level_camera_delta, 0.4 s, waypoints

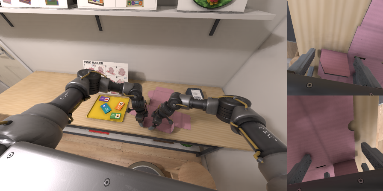R 64 680 333, -38 92 5, -29 -7 -96, 110. L 0 666 339, 15 99 -5, 28 0 96, 84. Base. Head 11 49. Camera 701, 0 75 66, 100 0 0

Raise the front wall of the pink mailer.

R500508499499500500501 L503500512500500500500 B500500500
